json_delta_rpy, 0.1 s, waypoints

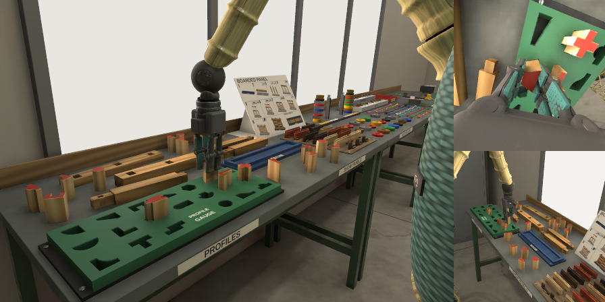R 657 -205 71, 0 0 -100, -94 34 0, 24. Base. Camera 300 518 354, 37 -88 -29, -92 -39 1

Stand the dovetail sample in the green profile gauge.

{"arm": {"position": {"x": 0.2, "y": 0.7, "z": -13.3}, "rotation": {"roll": -0.1, "pitch": 0.2, "yaw": -0.5}, "grip": 0.13}, "base": {"forward": 0.2, "left": 0.0, "turn_left": 0.0}}
